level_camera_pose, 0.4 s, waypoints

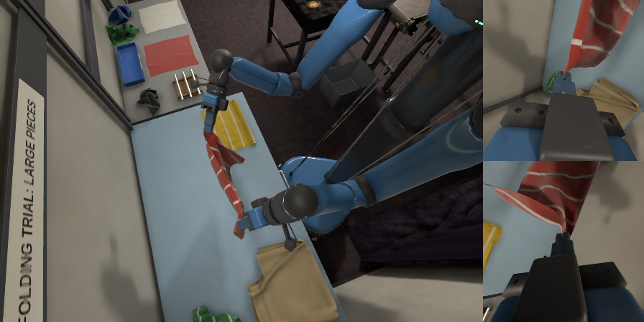R -142 683 430, -27 70 -66, -22 -72 -66, 3. L -22 683 102, -61 78 -10, 72 61 34, 3. Base. Camera 1826, -4 91 41, 100 4 0
R464671358473570434478428434003 L495671275439578490572561534003 B500500500

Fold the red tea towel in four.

R456671361473569433477428434002 L486670278440579490573560533000
